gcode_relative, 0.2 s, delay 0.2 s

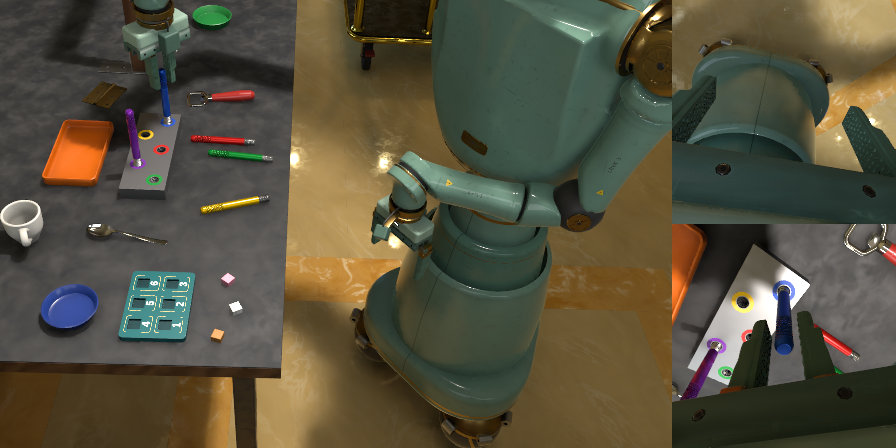R 519 -460 926, 0 0 -100, -99 -14 0, 24. L 284 -22 665, 0 0 -100, 0 -100 0, 110. Camera 1046 564 1712, -49 -50 -72, -76 65 7

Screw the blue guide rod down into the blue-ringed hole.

T1 G91 G1 X-0.8 Y0.4 Z0.7 A0.0 B0.0 C25.0 S24.1
